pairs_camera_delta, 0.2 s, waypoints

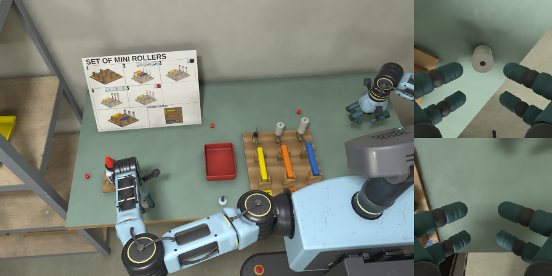R 553 -64 1222, 2 54 84, 100 -7 2, 28, tips 19 -22 109, 19 22 109, -19 22 109, -19 -22 109. L -225 211 1176, 3 54 84, 55 69 -47, 38, tips 19 27 112, 19 -27 111, -19 -27 111, -19 26 111. Base. Camera 1992, -2 -54 -84

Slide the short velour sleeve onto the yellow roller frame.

R: position x=+0 y=+0 z=+0 grip=+1 thumb thumb_x=+0 thumb_y=+0 thumb_z=+0 index index_x=+0 index_y=+0 index_z=+0 middle middle_x=+0 middle_y=+0 middle_z=+0 ring ring_x=+0 ring_y=+0 ring_z=+0 | L: position x=-11 y=+9 z=+4 rotation rx=+0.0 ry=-0.5 rz=+0.3 grip=-1 thumb thumb_x=+0 thumb_y=+0 thumb_z=+0 index index_x=+0 index_y=+0 index_z=+1 middle middle_x=+0 middle_y=+0 middle_z=+0 ring ring_x=+0 ring_y=+0 ring_z=+0 | base forward=+0 left=+0 turn_left=+0.0
